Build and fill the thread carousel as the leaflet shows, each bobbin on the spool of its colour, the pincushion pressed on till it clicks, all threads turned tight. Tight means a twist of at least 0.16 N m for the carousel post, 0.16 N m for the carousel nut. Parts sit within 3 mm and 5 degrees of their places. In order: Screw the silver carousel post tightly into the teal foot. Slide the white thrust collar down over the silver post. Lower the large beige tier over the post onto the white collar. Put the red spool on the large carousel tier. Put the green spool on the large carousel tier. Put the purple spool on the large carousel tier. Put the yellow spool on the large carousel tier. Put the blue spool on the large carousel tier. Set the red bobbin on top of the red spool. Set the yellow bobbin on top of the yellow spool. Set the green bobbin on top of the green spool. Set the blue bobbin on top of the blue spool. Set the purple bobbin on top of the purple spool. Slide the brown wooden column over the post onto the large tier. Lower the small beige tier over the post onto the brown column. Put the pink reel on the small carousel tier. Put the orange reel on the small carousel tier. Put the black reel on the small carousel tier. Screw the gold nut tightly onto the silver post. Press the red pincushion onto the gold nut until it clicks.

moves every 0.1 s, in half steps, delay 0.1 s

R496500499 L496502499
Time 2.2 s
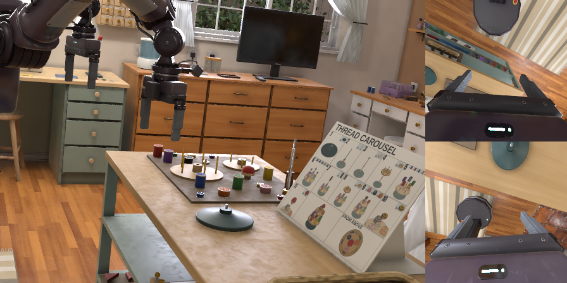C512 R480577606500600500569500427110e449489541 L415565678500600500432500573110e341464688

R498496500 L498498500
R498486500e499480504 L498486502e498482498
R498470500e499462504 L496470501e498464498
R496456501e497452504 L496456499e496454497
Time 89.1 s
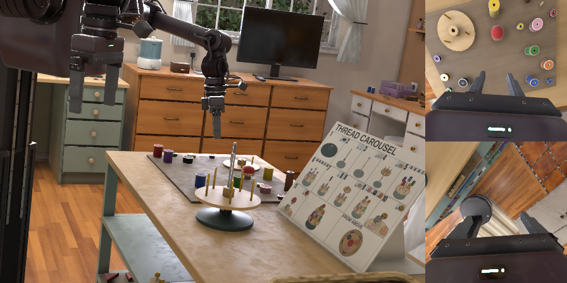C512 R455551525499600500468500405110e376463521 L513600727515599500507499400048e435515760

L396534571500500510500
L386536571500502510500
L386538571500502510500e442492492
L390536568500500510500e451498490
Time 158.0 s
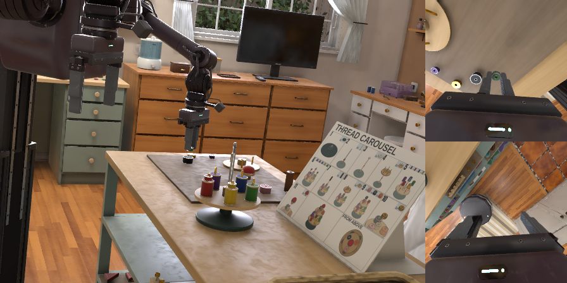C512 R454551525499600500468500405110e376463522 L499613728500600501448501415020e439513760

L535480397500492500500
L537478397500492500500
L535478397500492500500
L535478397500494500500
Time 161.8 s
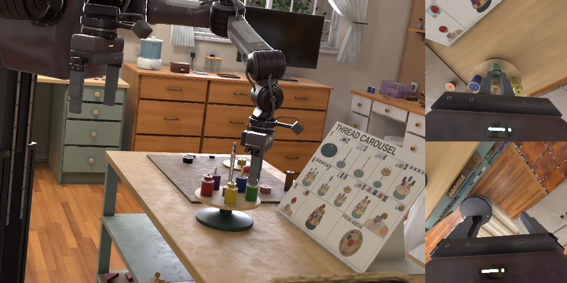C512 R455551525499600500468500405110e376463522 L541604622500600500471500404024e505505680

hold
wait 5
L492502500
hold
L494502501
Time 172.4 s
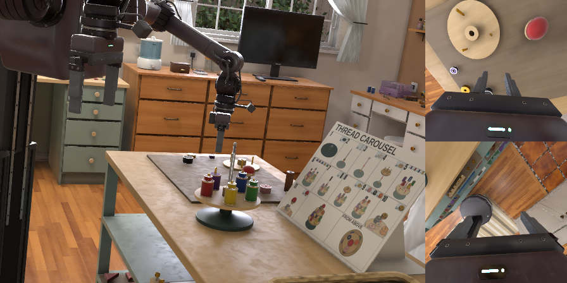C512 R454551525499600500468500405110e376464522 L519617753500600500495500400038e449512759

L475522613500508500500
L479518594500506500500
L484512570502506500500
L487506542
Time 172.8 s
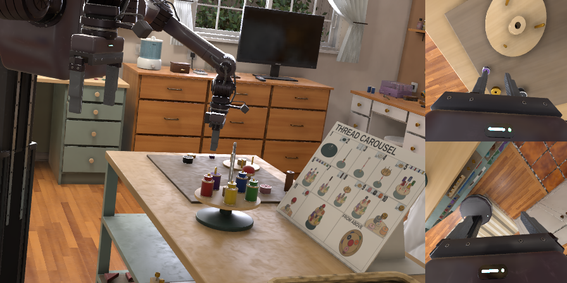C512 R454551525499600500468500405110e376464522 L516621775499600500489500401038e450512758

L488504518
L489502504500500500500
L490500498
hold
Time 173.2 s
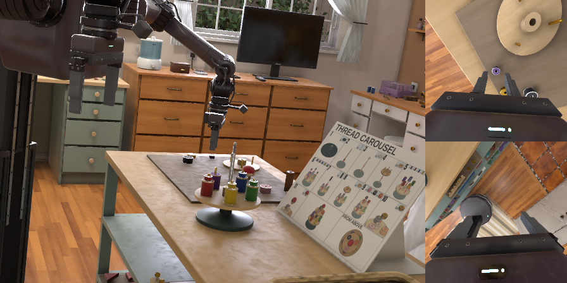C512 R454551525499600500468500405110e376464522 L516622778499600500488500401038e450511758

hold
L491508496
L491518496
L493526496
L493530496500500500462
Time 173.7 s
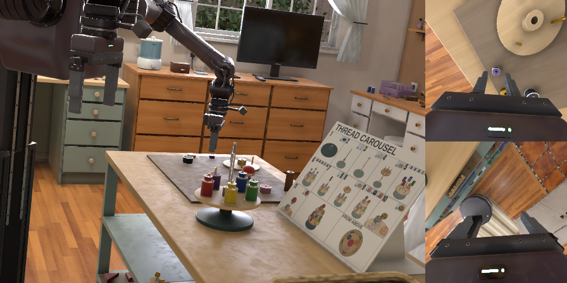C512 R454551525499600500468500405110e376464522 L516625778499600500488500401038e453512757

L491524496
L493512496
hold
L492498498
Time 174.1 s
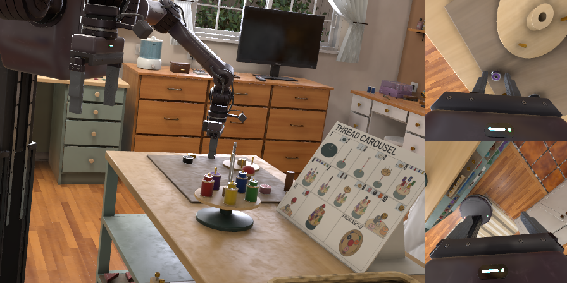C512 R455551525499600500468500405110e376464522 L516630778499600500488500401026e455512757

hold
hold
hold
hold
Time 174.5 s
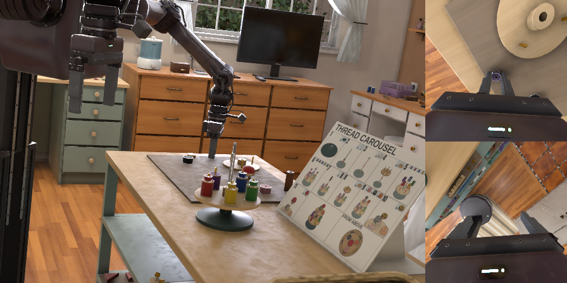C512 R454551525499600500468500405110e376464522 L516630778499600500488500401020e456512757

L491488492500498500500
L491478486
L492468468
L492466447500500500500
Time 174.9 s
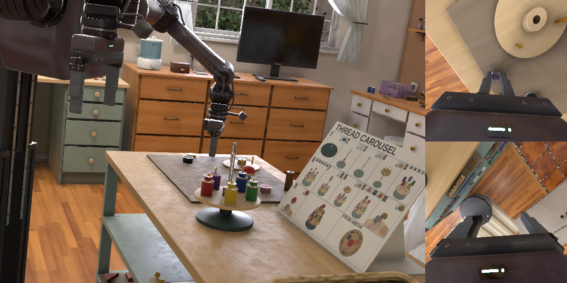C512 R455551525499600500468500405110e376464522 L516626775500600500488500401020e452511758

L492466419
L493468394
L496470377
L496474369
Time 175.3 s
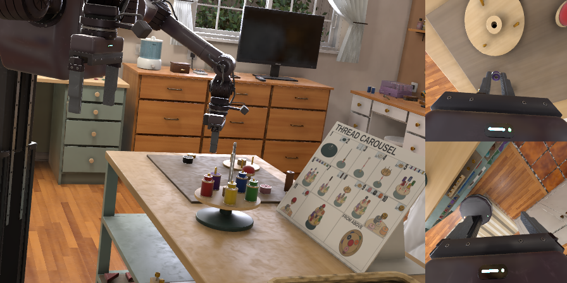C512 R454551525499600500468500405110e376464522 L516618754500600501489501401020e447511759

L496476367
L496474367
L499472365
L497474365500500500500
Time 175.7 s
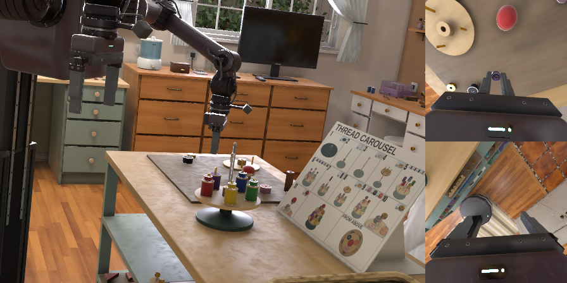C512 R455551525499600500468500405110e376464522 L516613725500600500488500401020e455511757

L497474365
L497474365
Re542476506 L499472365e604488439
L498472367
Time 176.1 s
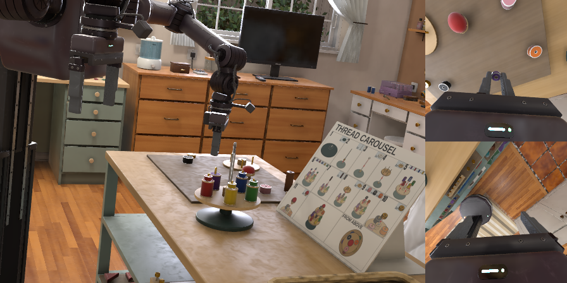C512 R455551525499600500468500405110e376464522 L516607695500600500488500401020e472510748

L501472365
L497476365
L496474367e583488405
L496474369e574474399
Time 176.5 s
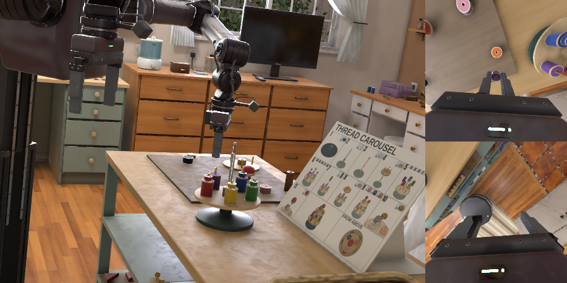C512 R455551525499600500468500405110e376463522 L517601667500600501488500401020e491507730

L496478377e560468396
L496482387e545466399
L498486410e529472416
L497492432e518488442
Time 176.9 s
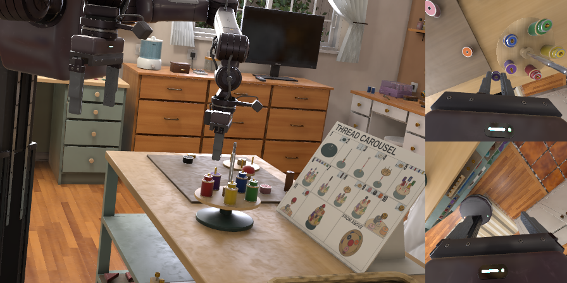C512 R455551525499600500468500405110e376464522 L517596643500600501488501401020e502499707

L496498458e509500465
L497500477
L496500489
hold
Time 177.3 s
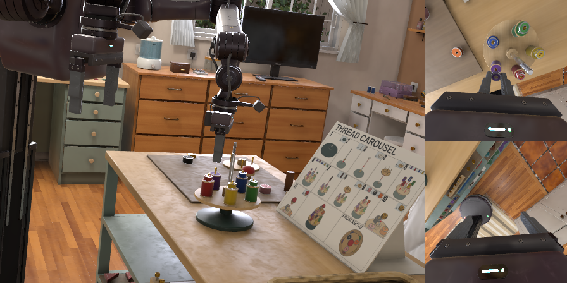C512 R455551525499600500468500405110e375464522 L517596637500600500489500401020e503499702

hold
hold
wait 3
L496504499
L496506499
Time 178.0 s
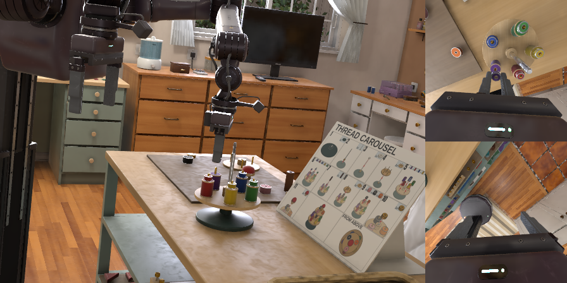C512 R455551525499600500468500405110e375464522 L517596637500600500488500401020e503499702

L498510500
L498514500
L496520499
L496522499
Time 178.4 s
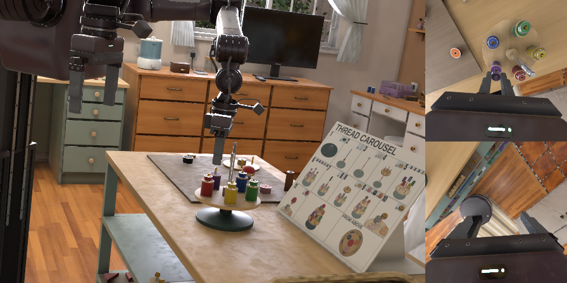C512 R455551525499600500468500405110e376464522 L517599637500600500488500401020e503500701

L496522499
L496520497500500498511
L495516497
L494510499
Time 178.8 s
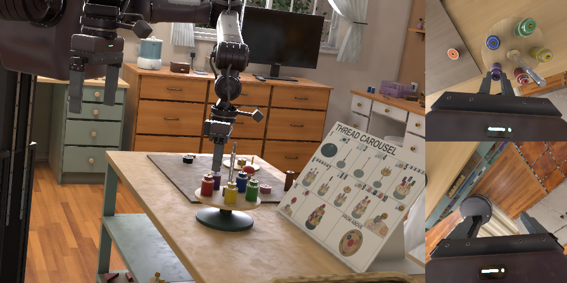C512 R455551525499600500468500405110e376464522 L517603637500600500488500401020e504502701

L496506499
hold
hold
hold
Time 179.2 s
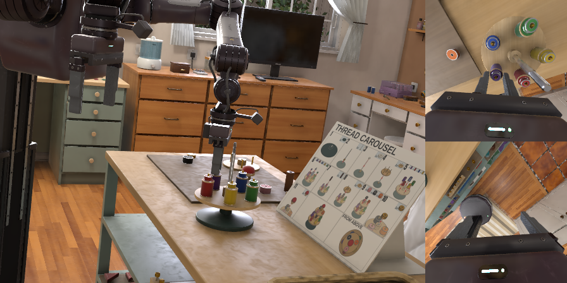C512 R455551525499600500468500405110e376464522 L517604637500600500488500401031e504503701

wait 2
L496490499500500500509
L500478502
L509470514
L521466529
